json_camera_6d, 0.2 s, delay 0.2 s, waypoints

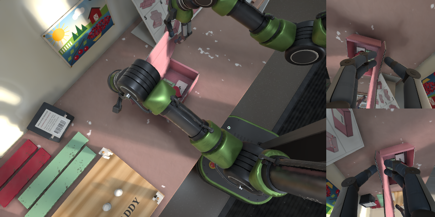R 46 -267 759, -8 43 90, 74 63 -24, 14, tips 0 -16 146, 12 16 147, -12 15 147. L -97 -51 692, 10 16 98, -93 -34 15, 16, tips 0 17 146, 12 -17 146, -12 -16 147. Base. Camera 826, -3 -32 -95
{"right": {"position": [0.046, -0.267, 0.759], "rotation": [0.665, -0.646, 0.375, 0.743, 0.627, -0.236], "gripper": 0.014, "thumb": [0.000, -0.016, 0.146], "index": [0.012, 0.016, 0.147], "middle": [-0.012, 0.015, 0.147]}, "left": {"position": [-0.097, -0.051, 0.692], "rotation": [-0.361, 0.926, -0.111, -0.927, -0.343, 0.150], "gripper": 0.016, "thumb": [0.000, 0.017, 0.146], "index": [0.012, -0.017, 0.146], "middle": [-0.012, -0.016, 0.147]}, "base": [0.000, 0.000, 0.000]}

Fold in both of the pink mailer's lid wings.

{"right": {"position": [0.045, -0.261, 0.770], "rotation": [0.660, -0.653, 0.372, 0.747, 0.621, -0.235], "gripper": 0.007, "thumb": [0.000, -0.016, 0.146], "index": [0.012, 0.011, 0.147], "middle": [-0.012, 0.009, 0.147]}, "left": {"position": [-0.095, -0.049, 0.706], "rotation": [-0.351, 0.930, -0.113, -0.931, -0.334, 0.145], "gripper": 0.007, "thumb": [0.000, 0.012, 0.146], "index": [0.012, -0.012, 0.146], "middle": [-0.012, -0.011, 0.147]}, "base": [-0.001, 0.001, 0.000]}
